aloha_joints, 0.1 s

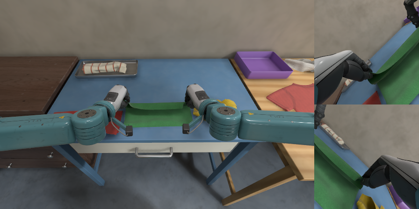R joints 79 44 -94 120 -3 -67 90, 572 -117 851, 49 9 -87, 85 15 50, 0, tips 13 36 125, 17 49 125, 4 48 126. L joints 75 44 -90 123 -4 -72 87, 560 119 857, 50 -7 -87, -86 12 -50, 0, tips 15 -42 125, 21 -53 126, 5 -48 126. Torso joints 219. Base. Head 0 49. Camera 184 0 1270, 66 0 -75, 0 -100 0
[1.304, 0.766, -1.564, 2.155, -0.068, -1.260, 1.523, 0.00, 0.015, -0.042, 0.125, 0.021, -0.053, 0.126, 0.005, -0.048, 0.126, 1.375, 0.762, -1.644, 2.096, -0.059, -1.176, 1.570, 0.00, 0.013, 0.036, 0.125, 0.017, 0.049, 0.125, 0.004, 0.048, 0.126, 0.219, 0.000, 0.000, 0.000, 0.002, 0.850]

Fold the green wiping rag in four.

[1.284, 0.764, -1.568, 2.166, -0.092, -1.283, 1.532, 0.00, 0.017, -0.060, 0.117, 0.020, -0.040, 0.121, 0.005, -0.042, 0.122, 1.363, 0.763, -1.645, 2.108, -0.063, -1.194, 1.575, 0.00, 0.017, 0.055, 0.119, 0.019, 0.036, 0.120, 0.005, 0.042, 0.122, 0.219, 0.000, 0.000, 0.000, 0.002, 0.850]
